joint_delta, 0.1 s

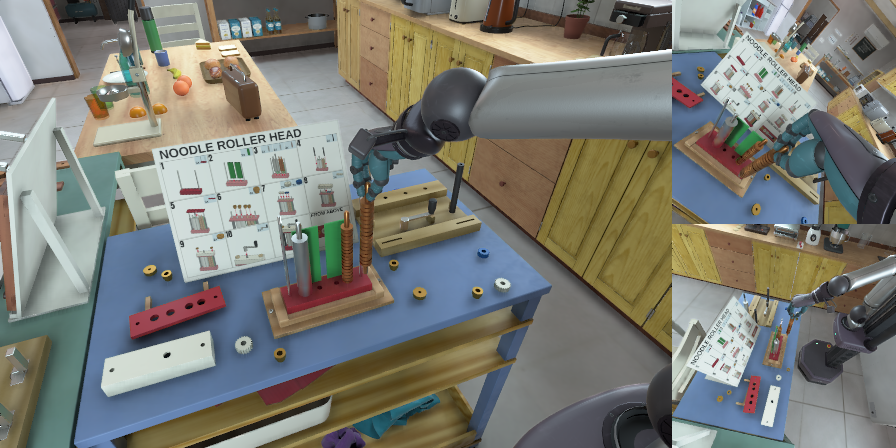R joints -6 0 25 105 -28 34 39, 491 213 294, 17 2 -99, 97 17 17, 1, tips 16 38 124, 24 53 125, 7 53 125, -11 43 56, -22 42 51. Torso joints 606. Base. Camera -2 435 645, 75 -25 -61, -34 -94 -3

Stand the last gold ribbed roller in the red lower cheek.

R463576516473375498633499t500510497i499495498m500495497r500500500l501500500
